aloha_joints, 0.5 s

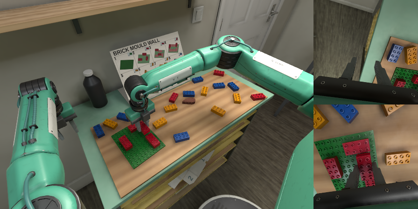R joints 100 7 -102 76 -78 82 78, 626 57 63, 0 0 -100, -18 -98 0, 30. L joints 99 25 -99 47 99 -91 11, 795 289 109, 0 1 -100, -17 -98 -1, 44. Torso joints 554. Camera 287 315 600, 50 -52 -70, -74 -67 -4
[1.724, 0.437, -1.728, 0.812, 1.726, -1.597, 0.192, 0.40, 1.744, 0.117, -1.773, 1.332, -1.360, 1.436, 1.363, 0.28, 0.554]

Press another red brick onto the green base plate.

[1.725, 0.439, -1.726, 0.819, 1.725, -1.597, 0.197, 0.40, 1.744, 0.122, -1.773, 1.337, -1.360, 1.436, 1.361, 0.18, 0.554]
